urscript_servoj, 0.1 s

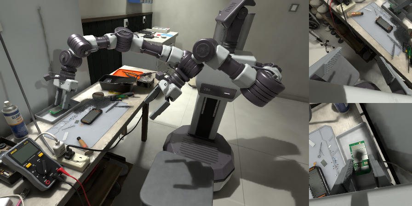R joints -41 113 25 57 -55 25 -86, 521 -693 27, 45 -8 -89, -17 -99 0, 43. L joints 98 -13 -64 87 -84 -20 -52, 472 -264 112, 34 -54 -77, -85 -53 0, 104. Torso joints 379. Camera 1000 -84 484, -81 -25 -53, -33 94 7
servoj([-0.7076, 1.9802, 0.4417, 1.0007, -0.9602, 0.4428, -1.4997]) # right
rq_move(150) # right
servoj([1.7064, -0.2212, -1.1227, 1.5172, -1.4633, -0.3562, -0.9056]) # left
rq_move(0) # left
set_torso([0.379])

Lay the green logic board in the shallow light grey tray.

servoj([-0.7226, 1.9624, 0.4443, 1.0192, -0.9351, 0.4245, -1.4900]) # right
rq_move(164) # right
